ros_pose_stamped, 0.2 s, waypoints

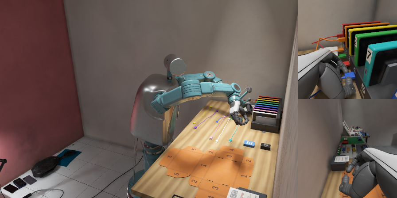R 586 -411 250, 57 -42 -71, -56 -82 4, 2, tips 17 35 107, 18 60 108, 6 43 74. L 745 303 16, 62 -10 -78, -19 -98 -2, 4, tips 17 -33 107, 18 -60 108, 6 -45 63. Base. Camera 404 -1581 804, -24 91 -34, 97 24 -5
right_pose: {position: {x: 0.5856, y: -0.4106, z: 0.2497}, orientation: {x: 0.885, y: -0.265, z: 0.360, w: 0.132}}
right_gripper: {position: 0.0021}
right_thumb: {thumb_x: 0.0174, thumb_y: 0.0346, thumb_z: 0.1065}
right_index: {index_x: 0.0181, index_y: 0.0601, index_z: 0.1079}
right_middle: {middle_x: 0.0059, middle_y: 0.0434, middle_z: 0.0738}
left_pose: {position: {x: 0.7446, y: 0.3031, z: 0.0155}, orientation: {x: 0.938, y: -0.093, z: 0.332, w: 0.022}}
left_gripper: {position: 0.0041}
left_thumb: {thumb_x: 0.0166, thumb_y: -0.0332, thumb_z: 0.1067}
left_index: {index_x: 0.0181, index_y: -0.0596, index_z: 0.1083}
left_middle: {middle_x: 0.0064, middle_y: -0.0451, middle_z: 0.0631}
base: {forward: 0.0000, left: 0.0000, turn_left: 0.000}

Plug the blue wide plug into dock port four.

right_pose: {position: {x: 0.5869, y: -0.4104, z: 0.2486}, orientation: {x: 0.885, y: -0.265, z: 0.359, w: 0.130}}
right_gripper: {position: 0.0025}
right_thumb: {thumb_x: 0.0173, thumb_y: 0.0347, thumb_z: 0.1065}
right_index: {index_x: 0.0186, index_y: 0.0601, index_z: 0.1077}
right_middle: {middle_x: 0.0058, middle_y: 0.0436, middle_z: 0.0736}
left_pose: {position: {x: 0.7460, y: 0.3033, z: 0.0145}, orientation: {x: 0.936, y: -0.111, z: 0.332, w: 0.028}}
left_gripper: {position: 0.0000}
left_thumb: {thumb_x: 0.0212, thumb_y: -0.0567, thumb_z: 0.0910}
left_index: {index_x: 0.0237, index_y: -0.0371, index_z: 0.0913}
left_middle: {middle_x: 0.0064, middle_y: -0.0452, middle_z: 0.0631}
base: {forward: 0.0001, left: -0.0003, turn_left: -0.001}
